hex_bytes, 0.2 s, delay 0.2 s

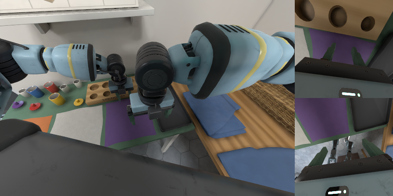R 10 320 160, -1 100 -1, 97 1 22, 110. L -128 441 347, 0 100 -1, 97 0 23, 50. Base. Head 12 52. Camera 495, 0 79 61, 100 0 0

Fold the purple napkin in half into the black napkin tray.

80E7459018008008002788008008008008008008BA800800800800800
